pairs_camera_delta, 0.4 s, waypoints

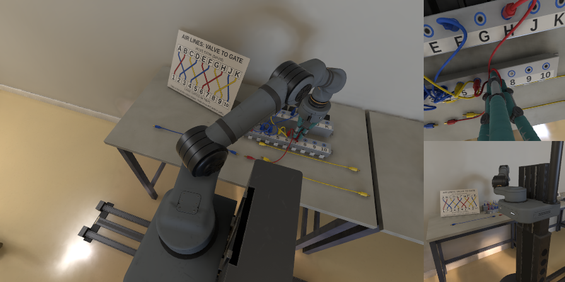R 385 -28 918, -1 58 82, 98 -16 12, 12. Base. Camera 796, 0 -57 -82

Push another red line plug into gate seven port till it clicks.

position x=+0 y=-2 z=-3 rotation rx=-0.1 ry=-0.1 rz=+0.1 grip=+15 | base forward=+0 left=+0 turn_left=+0.0
